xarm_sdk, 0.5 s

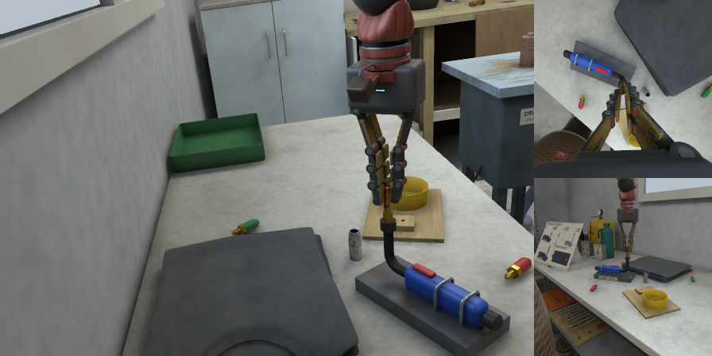R 680 -71 946, 0 0 -100, 53 -85 0, 7. Camera 1091 444 1264, -37 -84 -40, -89 45 -12
arm.set_servo_cartesian([679.5, -71.2, 946.3, 180.0, -0.1, 32.3])
arm.set_gripper_position(45)

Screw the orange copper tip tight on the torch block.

arm.set_servo_cartesian([679.5, -71.5, 945.6, 180.0, 0.0, 32.4])
arm.set_gripper_position(144)
